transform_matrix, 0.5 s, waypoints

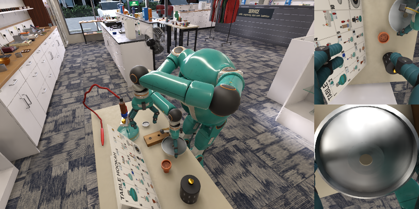R 301 164 71, 1 0 -100, -35 -94 -1, 126, tips 0 -84 140, 12 82 142, -12 81 142. L 478 196 353, 1 0 -100, -99 17 -1, 74, tips 0 46 146, 12 -45 146, -12 -45 147. Base. Camera 614 698 818, -30 -76 -58, -92 40 -4
right matrix: 0.935 -0.353 0.008 0.301 -0.353 -0.935 0.005 0.164 0.006 -0.007 -1.000 0.071; gripper: 0.126; thumb: 0.000 -0.084 0.140; index: 0.012 0.082 0.142; middle: -0.012 0.081 0.142
left matrix: -0.169 -0.986 0.008 0.478 -0.986 0.169 0.005 0.196 -0.006 -0.007 -1.000 0.353; gripper: 0.074; thumb: 0.000 0.046 0.146; index: 0.012 -0.045 0.146; middle: -0.012 -0.045 0.147
base: 0.000 0.000 0.000

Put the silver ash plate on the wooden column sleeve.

right matrix: 0.738 -0.674 0.003 0.334 -0.674 -0.738 0.000 0.116 0.002 -0.002 -1.000 0.186; thumb: 0.000 -0.056 0.149; index: 0.012 0.060 0.149; middle: -0.012 0.061 0.149
left matrix: -0.169 -0.986 0.008 0.478 -0.986 0.169 0.005 0.196 -0.006 -0.007 -1.000 0.352; gripper: 0.075; index: 0.012 -0.045 0.147
